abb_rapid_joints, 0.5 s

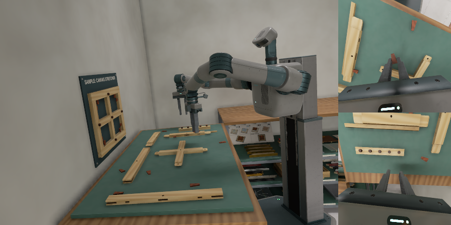R joints 85 72 -73 112 93 -101 -26, 509 -451 974, 0 0 -100, 92 -40 0, 33. L joints 109 8 -111 99 -73 70 97, 542 -47 936, 0 0 -100, -21 98 0, 19. Torso joints 657. Base. Camera 927 1334 1314, -17 -97 -17, -97 19 -12
T_ROB_R: MoveAbsJ [84.6,72.0,-73.1,112.4,92.7,-101.3,-26.1], vmax, fine, tool0;
T_ROB_R: g_MoveTo 33.0;
T_ROB_L: MoveAbsJ [109.2,8.1,-110.7,99.5,-73.2,70.3,97.0], vmax, fine, tool0;
T_ROB_L: g_MoveTo 19.0;
Set_torso [657.0];
Set_base [0.0,0.0,0.0];

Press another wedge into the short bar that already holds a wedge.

T_ROB_R: MoveAbsJ [84.7,71.9,-73.1,112.5,92.7,-101.4,-25.9], vmax, fine, tool0;
T_ROB_L: MoveAbsJ [109.9,-8.5,-114.5,93.0,-69.6,62.9,156.0], vmax, fine, tool0;
T_ROB_L: g_MoveTo 0.1;
